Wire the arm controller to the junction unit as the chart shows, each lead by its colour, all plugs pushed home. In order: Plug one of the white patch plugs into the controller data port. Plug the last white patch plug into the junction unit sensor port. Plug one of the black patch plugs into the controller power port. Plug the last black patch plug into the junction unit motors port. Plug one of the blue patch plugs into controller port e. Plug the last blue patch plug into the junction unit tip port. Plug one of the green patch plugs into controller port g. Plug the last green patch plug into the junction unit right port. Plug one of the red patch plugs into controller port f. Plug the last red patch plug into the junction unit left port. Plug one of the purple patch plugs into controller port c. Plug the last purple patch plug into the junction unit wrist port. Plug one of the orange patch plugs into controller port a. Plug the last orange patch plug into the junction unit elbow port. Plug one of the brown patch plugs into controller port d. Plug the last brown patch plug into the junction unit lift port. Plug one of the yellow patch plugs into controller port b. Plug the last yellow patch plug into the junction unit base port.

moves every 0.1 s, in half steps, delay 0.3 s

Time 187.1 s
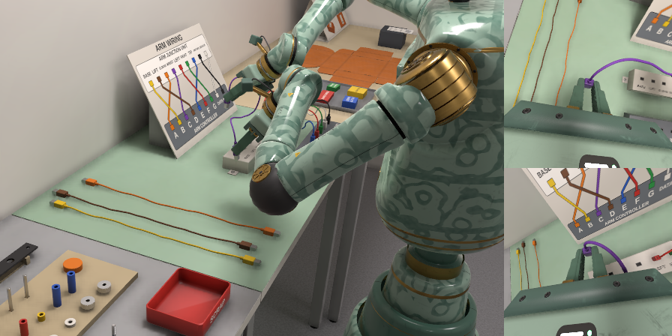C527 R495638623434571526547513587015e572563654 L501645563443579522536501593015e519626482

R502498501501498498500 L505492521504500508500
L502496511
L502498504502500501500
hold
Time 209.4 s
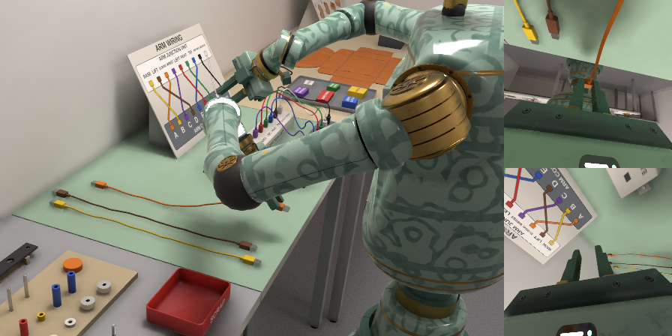C527 R490633603434571525535559427027e581582635 L527657529557579478536500593015e500614468

R497502498454548519500 L527426473506504519500
R491504496457546518500 L514448468505506516500e483462485
R482510487462540514500 L496484458505512511500
R472516477469532512500 L477520446502518507500
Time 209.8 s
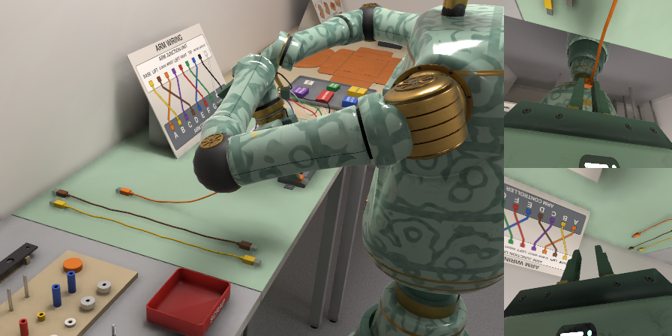C527 R489634602434571526496531405027e580585634 L535637525542589484537499593015e494601464

R456526463481522509500 L462546440502522504500
R439534451491512506500 L454562437502524504500
R430540444496504502500 L452568433500524503500e512528429
R428542440 L452568433500526503500
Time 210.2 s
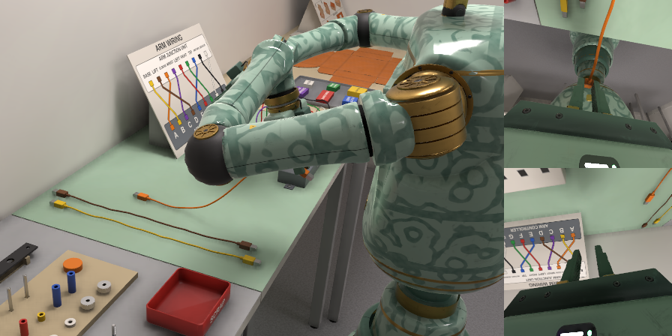C527 R485636599434571525468505405027e576589632 L533635516534593484544499590015e493601457

R426542438502500501500 L453564436502524504500
R426542438e432522420 L457558441502522504500
R427544437500500500500e437518414 L467548454500518503500
R432546438e445522410 L478532469500512503500
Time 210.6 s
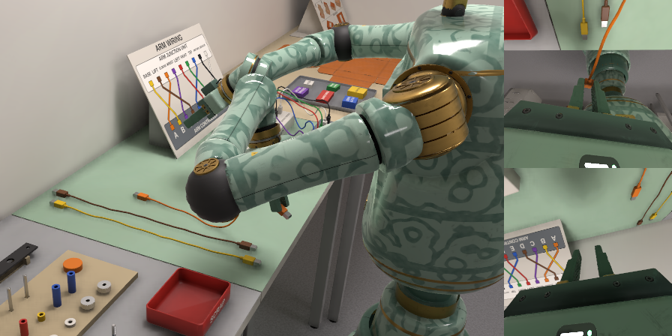C527 R468646586435571526462499407027e557598616 L521652500528593478562499578015e497610438

R442552437502500501500e454524407 L489516485e505500484
R452552440 L496506495502502501500e495490494
R466546448
R482536460
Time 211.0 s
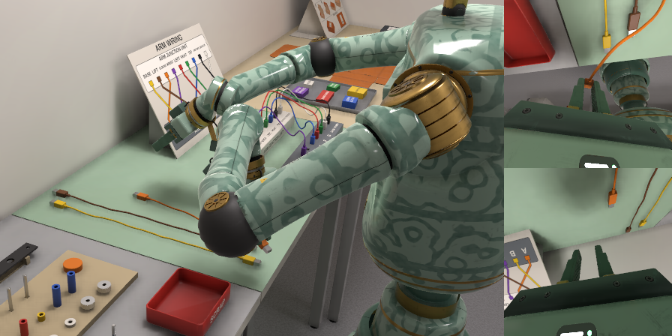C527 R452657572435571527461499408027e545602595 L515661491524594476571500570015e501614431

R492522477
R495510489 L502498501
hold
hold
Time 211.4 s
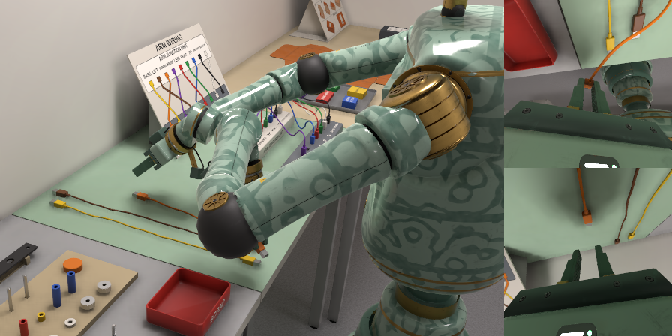C527 R446667562435571527461500408027e541606582 L514661490524594476571499570015e500613431

hold
R506508499
R510520497500502500500
R512536494500504500500
